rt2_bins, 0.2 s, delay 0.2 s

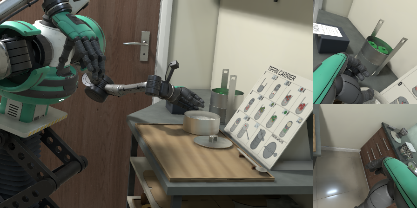R 327 -335 311, -1 0 -100, 98 -18 -1, 96, tips 15 -12 123, 21 106 124, 4 106 125, -13 107 122, -28 104 102. L 480 416 98, 86 24 -45, 27 -96 0, 26, tips 15 -26 125, 21 -67 125, 4 -67 125, -12 -68 122, -28 -70 109. Base. Camera 838 -1458 535, -26 94 -23, 95 29 8

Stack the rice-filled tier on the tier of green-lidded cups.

0 128 128 128 128 128 128 0 128 128 128 128 128 128 128 128 128 128 128 128 128 128 128 128 129 116 128 128 128 187 128 128 128 128 128 128 128 128 128 128 128 128 128 128 128 128 128 128
